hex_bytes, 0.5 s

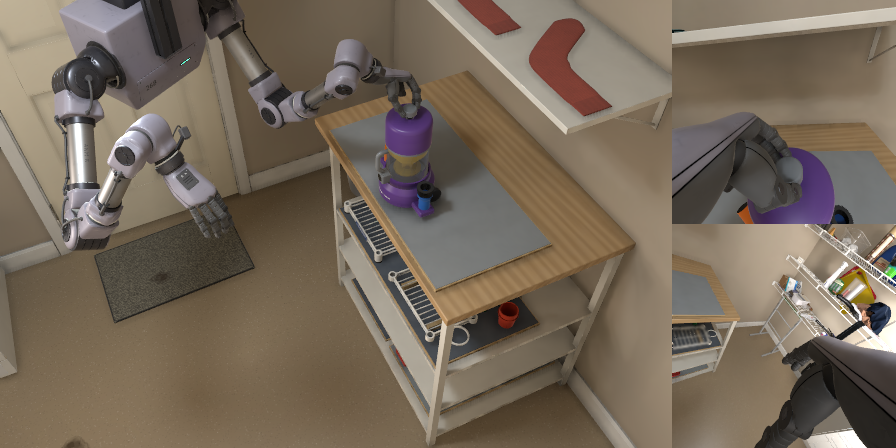R -336 1099 1005, 0 100 0, 80 0 -59, 96, tips 15 -12 123, 26 105 124, 5 106 125, -16 106 122, -40 102 103. L 145 1139 1402, 34 87 -35, -73 1 -69, 33, tips 16 -21 125, 22 -69 125, 5 -69 125, -12 -43 55, -28 -40 51. Base. Camera 1464, -3 75 66, 100 4 0

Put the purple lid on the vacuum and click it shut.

8008008008008008000008008008008008008008008008008008008008008008008D58296F77A78048B389F8018578038107968008007A08067FE80E8267FD80E81A800800800
